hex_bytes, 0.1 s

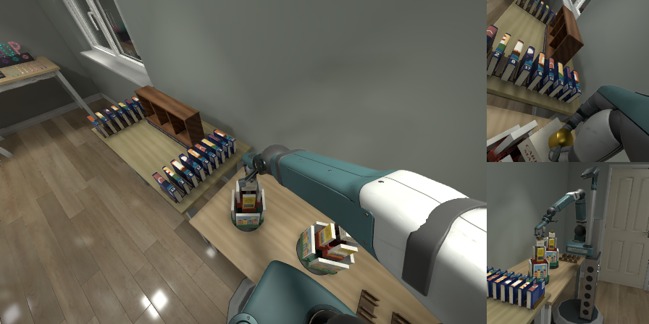R 21 498 347, 0 100 0, -37 0 93, 12, tips 15 27 125, 15 63 125, 7 45 70. Base. Head 37 50. Camera 873, 0 77 64, 100 0 0

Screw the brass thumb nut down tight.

800800800800800800D5880A7D97FE8048287FF800800800800800800800800
